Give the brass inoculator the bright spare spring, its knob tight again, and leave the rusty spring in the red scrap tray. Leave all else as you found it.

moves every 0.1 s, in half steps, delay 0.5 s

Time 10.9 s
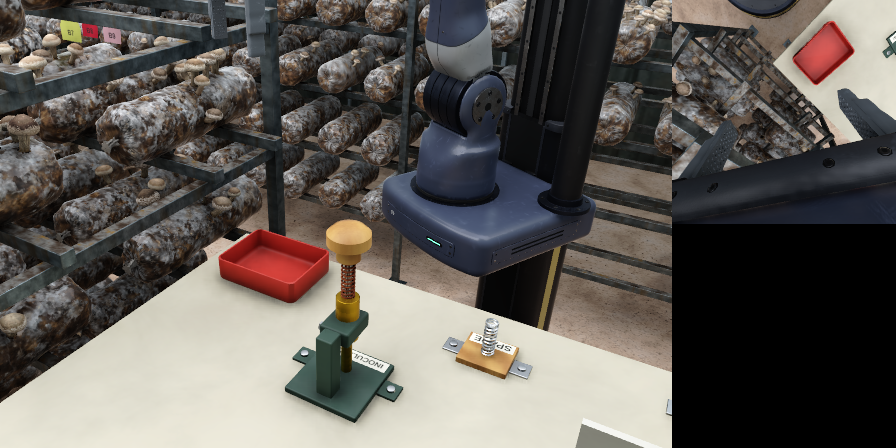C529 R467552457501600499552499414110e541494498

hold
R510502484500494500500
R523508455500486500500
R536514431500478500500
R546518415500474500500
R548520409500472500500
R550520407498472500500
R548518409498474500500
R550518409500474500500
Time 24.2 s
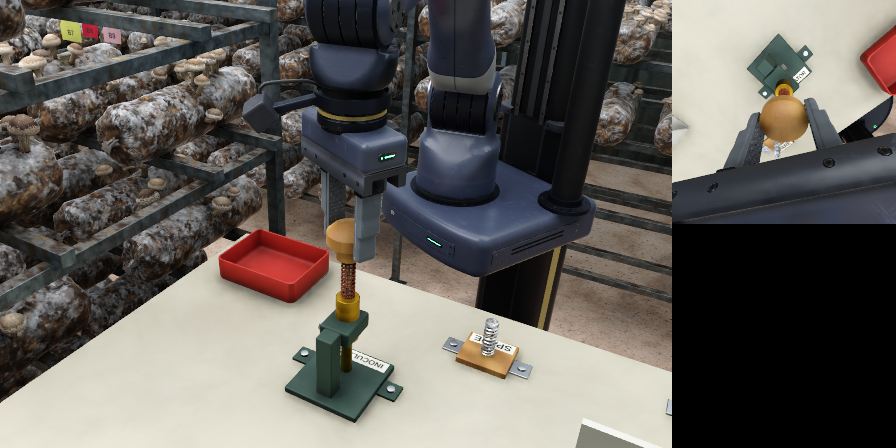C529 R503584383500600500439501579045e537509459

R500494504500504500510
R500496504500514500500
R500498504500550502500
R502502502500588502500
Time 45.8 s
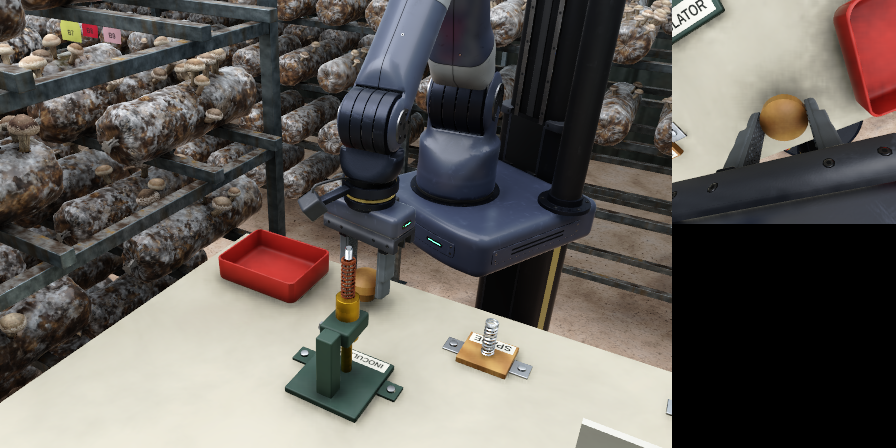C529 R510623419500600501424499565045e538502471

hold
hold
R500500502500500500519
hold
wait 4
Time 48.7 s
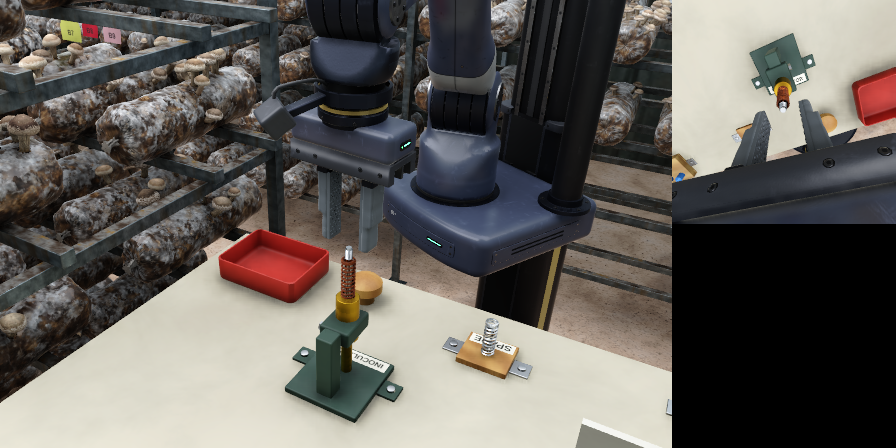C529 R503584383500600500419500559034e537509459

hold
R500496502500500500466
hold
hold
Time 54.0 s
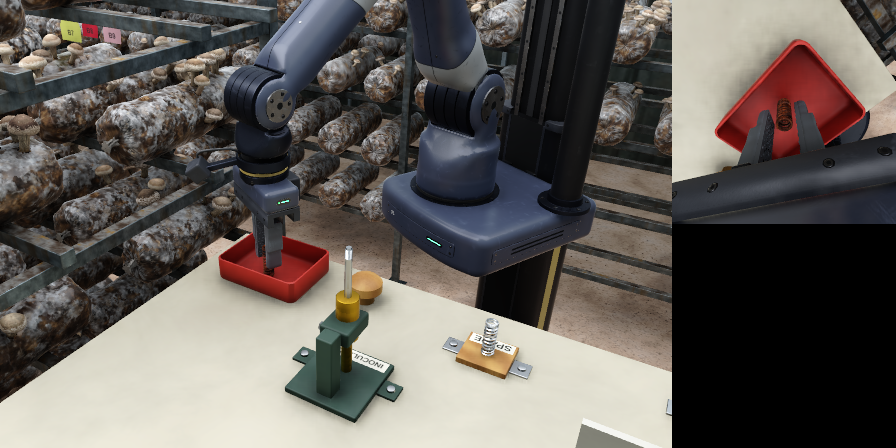C529 R477620433500600500450500587030e523505475

R504440498500498502500
R514454494500496500500
R539464477500488500500
R565472460500480500500
R583478450500474500500
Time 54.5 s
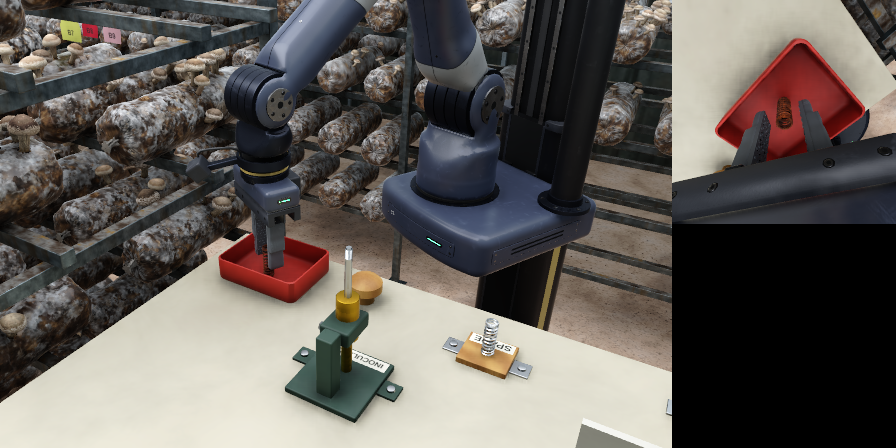C529 R477618433500600500450500587034e524504476

R587484448500472500500
R591488446500472500500
R591490446498472498500
R591490444498470498500
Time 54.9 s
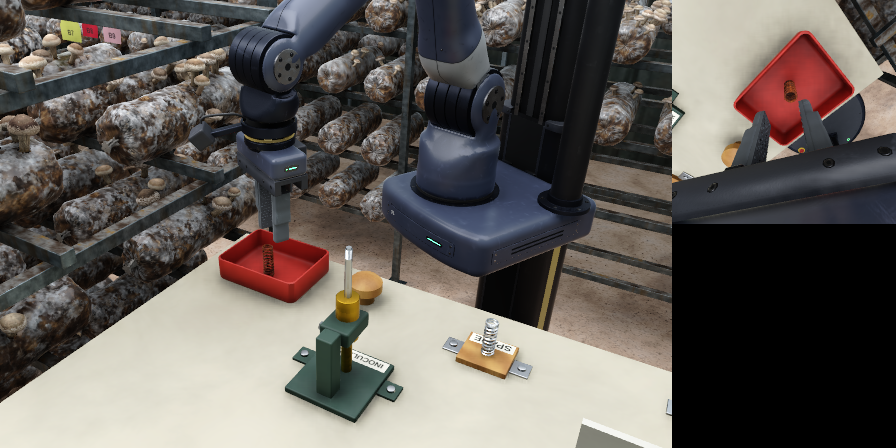C529 R481608431500600500446500584034e530501480

R589492446500472498500
R589496446500472498500
R591498444498472500500
R591502446498474500500
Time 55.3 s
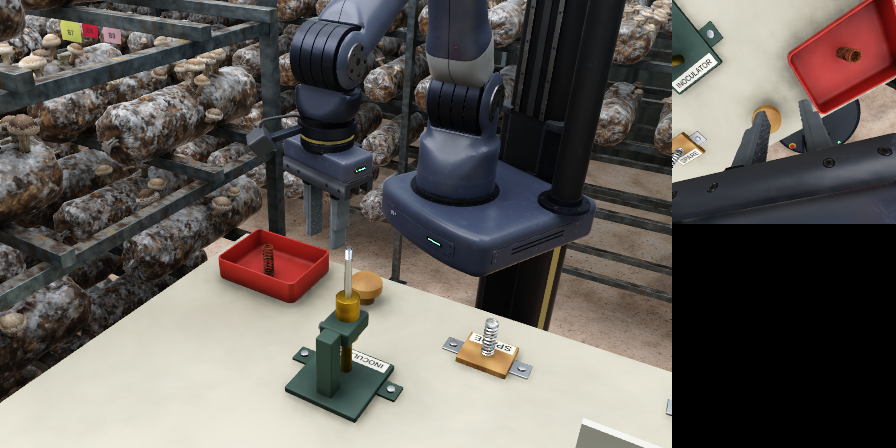C529 R499604419499600501430499572034e539499478

R587504448500476498500
R579508452500478498500
R569512458498482500500
R549520471498486500500
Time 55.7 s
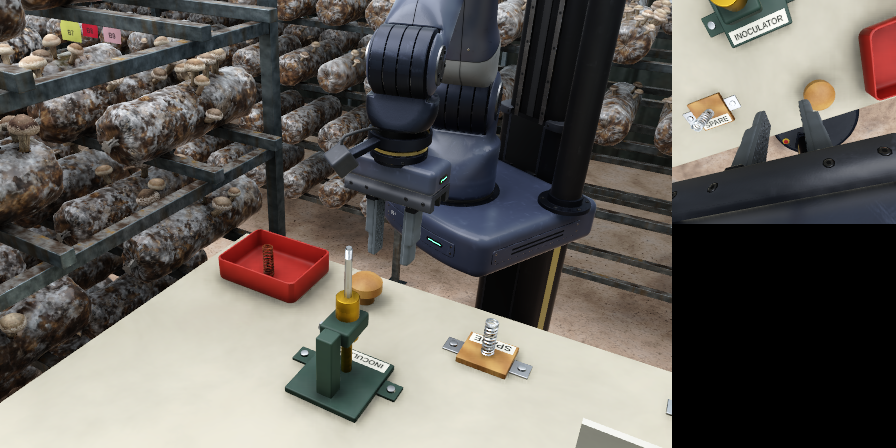C529 R519602406500600500416500555034e545500473

R528524483500492498500
R512516494
hold
hold
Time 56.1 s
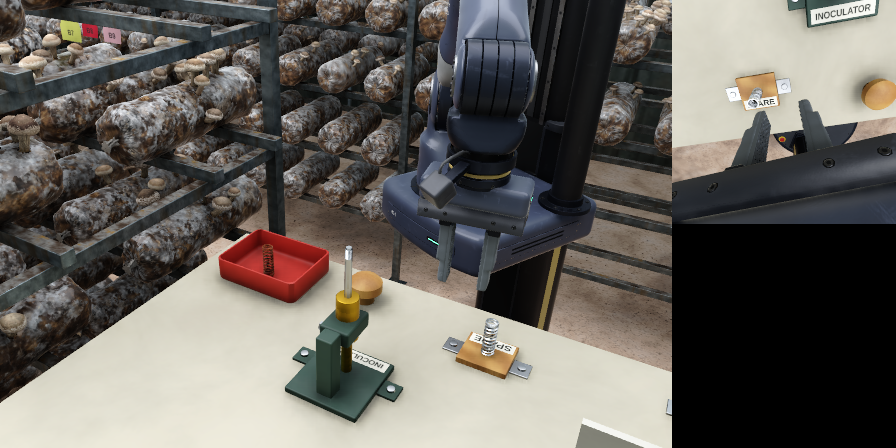C529 R538604394500600500407499538034e551503466

hold
hold
hold
R498500502
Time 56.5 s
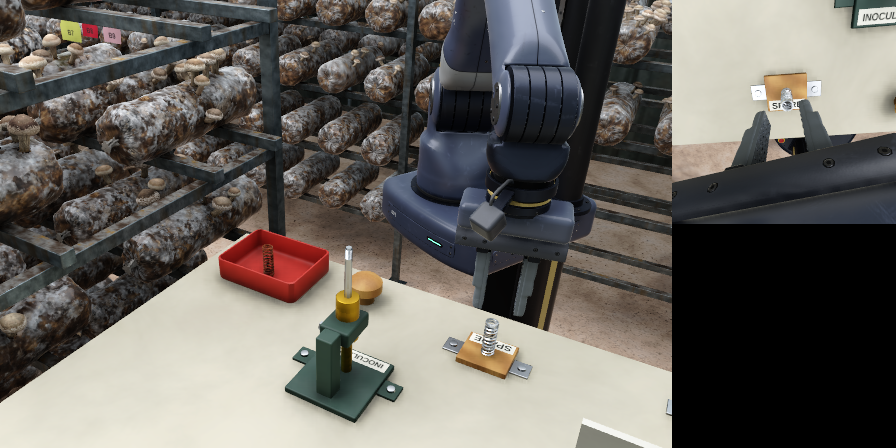C529 R546608389500600500405500532034e553505461

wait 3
R498526506
R496552510
R498554508
R500540506
R500522504
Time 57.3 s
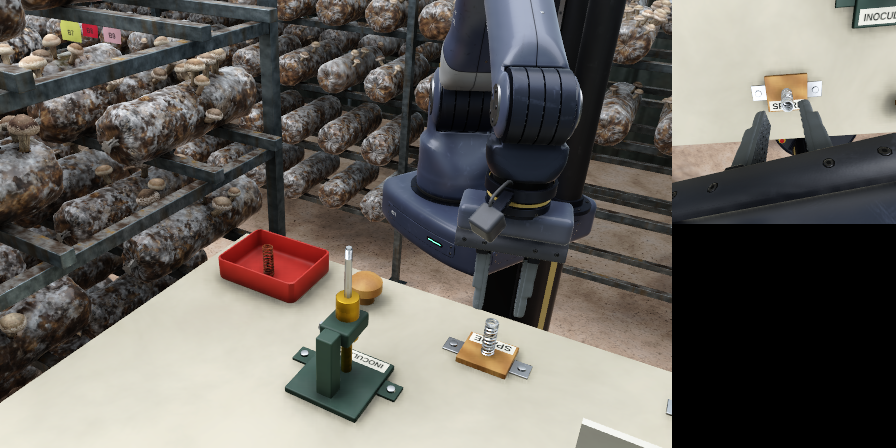C529 R545608389500600500405500532034e553505461

hold
hold
R500498502498500500466
hold
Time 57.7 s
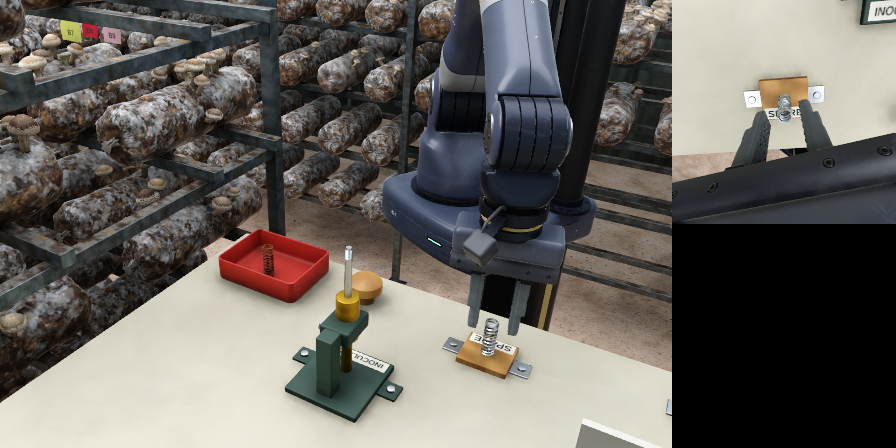C529 R545617390500600500405500532034e552508458

R500498502500500500500
hold
hold
hold
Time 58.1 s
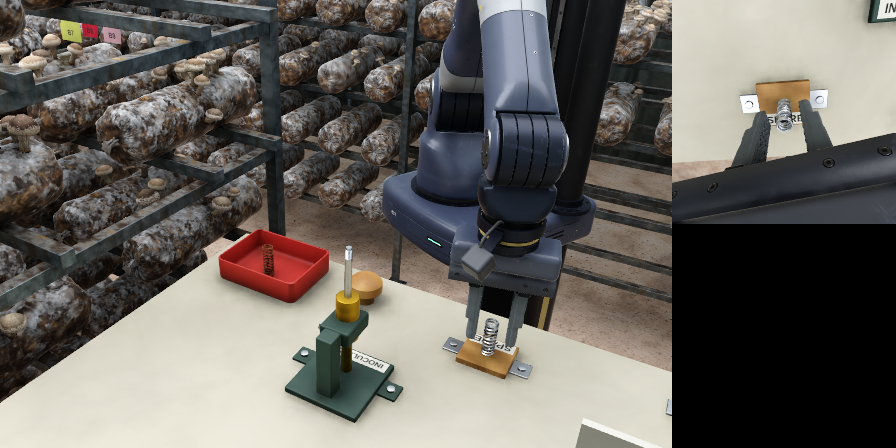C529 R545620390500600500405500532034e552508456

hold
hold
R498478502
R498458502
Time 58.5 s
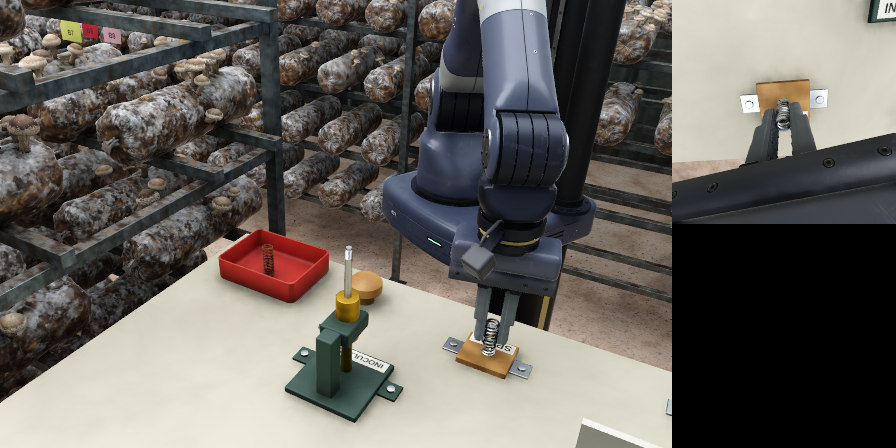C529 R545620390500600500405500532015e552508456

R498448502
R492448500500502500500
R472440497500506500500
R452432493500512500500
R438426492500514500500
R432428492500516500500
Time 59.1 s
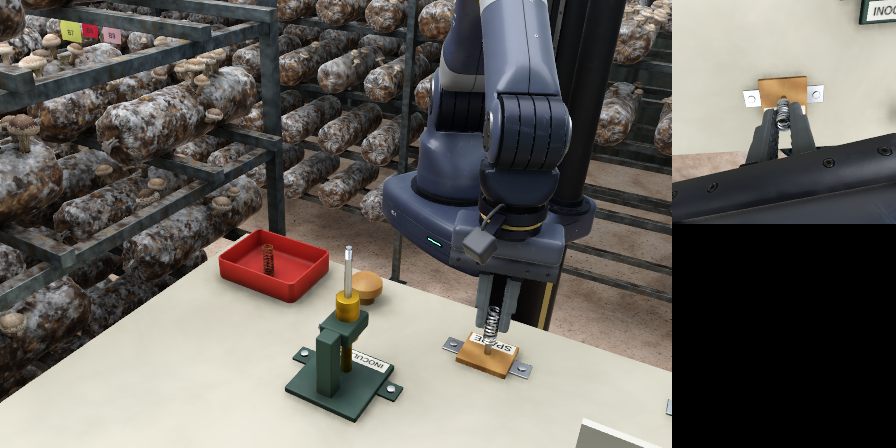C529 R545614390500600500405500532015e552507459

R428430492500516502500
R426432490500516502500
R426434490500516500500
R426438490500516500500
